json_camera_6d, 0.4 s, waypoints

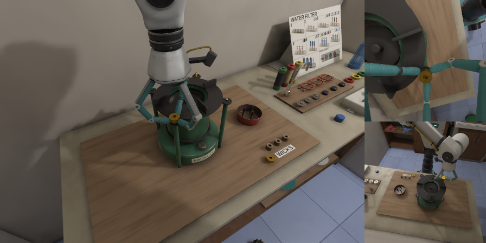R -18 13 456, 4 72 69, -36 65 -67, 23, tips 0 -18 167, 18 6 167, -14 12 167. Camera 1322, -5 -72 -69
{"arm": {"position": [-0.018, 0.013, 0.456], "rotation": [0.933, 0.215, -0.287, -0.356, 0.655, -0.667], "gripper": 0.023, "thumb": [0.000, -0.018, 0.167], "index": [0.018, 0.006, 0.167], "middle": [-0.014, 0.012, 0.167]}}

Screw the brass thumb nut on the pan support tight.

{"arm": {"position": [-0.014, -0.008, 0.436], "rotation": [0.946, 0.194, -0.260, -0.321, 0.666, -0.674], "gripper": 0.035, "thumb": [0.000, -0.025, 0.167], "index": [0.022, 0.011, 0.167], "middle": [-0.022, 0.014, 0.167]}}
